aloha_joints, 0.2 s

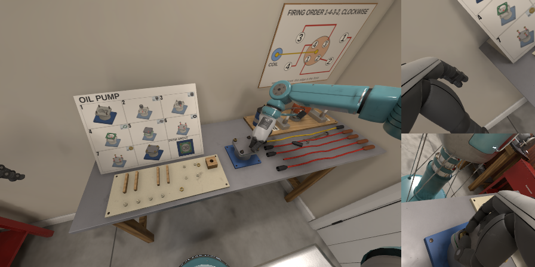R joints 107 59 -112 86 132 -82 -105, 444 -317 63, 0 0 -100, -53 85 0, 2, tips 18 34 106, 18 58 108, 6 44 67. L joints 50 111 -44 134 76 -46 40, 398 410 151, 0 0 -100, -100 0 0, 96, tips 15 12 123, 21 -106 124, 4 -106 125. Torso joints 254. Base. Head -14 44. Camera 169 -20 481, 69 -18 -70, -25 -97 0
[0.864, 1.937, -0.774, 2.332, 1.334, -0.801, 0.701, 1.00, 0.015, 0.012, 0.123, 0.021, -0.106, 0.124, 0.004, -0.106, 0.125, 1.863, 1.034, -1.957, 1.500, 2.301, -1.423, -1.830, 0.02, 0.018, 0.034, 0.106, 0.018, 0.058, 0.108, 0.006, 0.044, 0.067, 0.254, 0.000, 0.000, 0.000, -0.249, 0.775]

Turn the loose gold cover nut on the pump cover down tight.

[0.862, 1.933, -0.772, 2.331, 1.330, -0.804, 0.704, 1.00, 0.015, 0.012, 0.123, 0.021, -0.106, 0.124, 0.004, -0.106, 0.125, 1.886, 1.219, -1.967, 1.681, 2.252, -1.112, -1.393, 0.00, 0.019, 0.044, 0.101, 0.020, 0.046, 0.102, 0.006, 0.044, 0.065, 0.254, 0.000, 0.000, 0.000, -0.248, 0.776]
